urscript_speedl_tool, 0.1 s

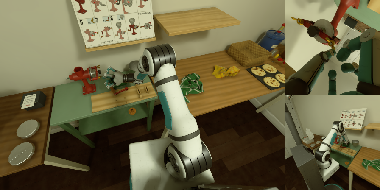R -276 625 606, -99 11 13, -16 -41 -90, 19, tips 0 0 146, 25 -9 108, 16 21 108, -16 21 108, -25 -8 108. Base. Head -9 54. Camera 789, 0 81 59, 100 0 0

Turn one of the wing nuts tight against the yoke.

speedl(in_tool([-0.018, -0.026, 0.013, 0.00, 0.19, -0.39]), a=5)
rq_move(223)
set_thumb([0.000, 0.000, 0.000])
set_index([0.000, 0.000, 0.000])
set_middle([0.000, 0.000, 0.000])
set_ring([0.000, 0.000, 0.000])
set_little([0.000, 0.000, 0.000])
set_base([0.000, 0.000, 0.00])
set_head([0.00, 0.00])
